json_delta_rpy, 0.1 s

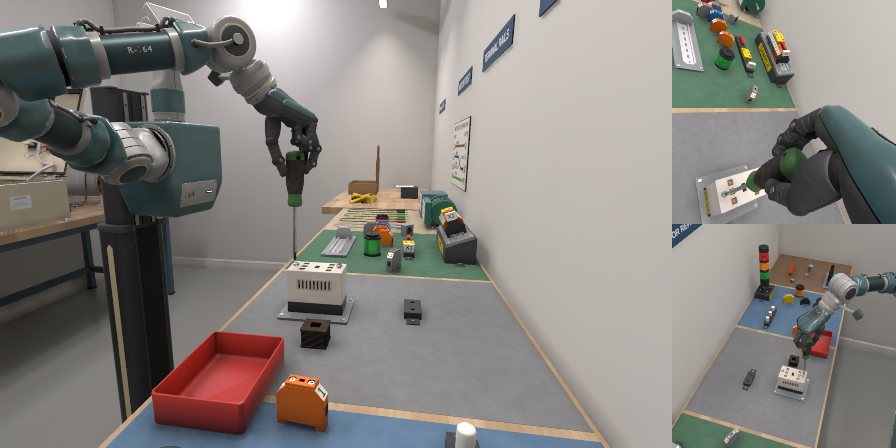R 430 -133 273, 6 6 -100, 57 82 9, 24, tips 16 26 124, 24 64 125, 7 66 125, -10 43 56, -22 42 51. Base. Camera 713 -770 302, -30 94 -19, 95 30 0

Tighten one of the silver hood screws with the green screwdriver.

{"arm": {"position": {"x": 0.0, "y": -0.8, "z": -1.0}, "rotation": {"roll": -0.1, "pitch": 0.4, "yaw": 11.3}, "grip": 0.10, "thumb": {"thumb_x": 0.0, "thumb_y": -0.3, "thumb_z": 1.0}, "index": {"index_x": -1.2, "index_y": -0.5, "index_z": -0.8}}}
